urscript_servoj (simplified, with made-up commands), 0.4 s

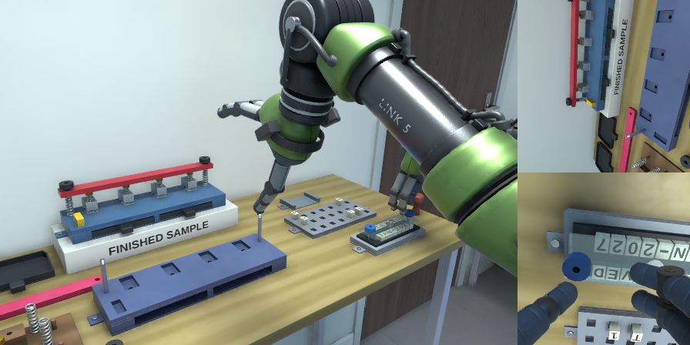R joints -3 9 80 -41 -77 -90, 573 -266 81, 16 0 -99, -20 98 -4, 40, tips 0 -29 146, 12 28 147, -12 28 146. L joints 0 -9 130 0 -105 0, 519 221 290, 83 0 -55, -55 0 -83, 126, tips 0 75 145, 12 -74 147, -12 -74 147. Torso joints 842. Base. Camera 42 534 471, 77 -54 -34, -57 -82 2
right: servoj([-0.0548, 0.1655, 1.3957, -0.7227, -1.3411, -1.5739])
right: rq_move(175)
right: set_thumb([0.000, -0.029, 0.146])
right: set_index([0.012, 0.028, 0.147])
right: set_middle([-0.012, 0.028, 0.146])
left: servoj([-0.0024, -0.1613, 2.2761, -0.0033, -1.8240, 0.0001])
left: rq_move(0)
left: set_thumb([0.000, 0.075, 0.145])
left: set_index([0.012, -0.074, 0.147])
left: set_middle([-0.012, -0.074, 0.147])
set_torso([0.842])
set_base([0.000, 0.000, 0.0000])

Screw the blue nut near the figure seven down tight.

right: servoj([0.0482, 0.1027, 1.4767, -0.4578, -0.9479, -2.3873])
right: set_index([0.012, 0.029, 0.147])
right: set_middle([-0.012, 0.029, 0.146])
set_base([0.000, 0.000, -0.0001])
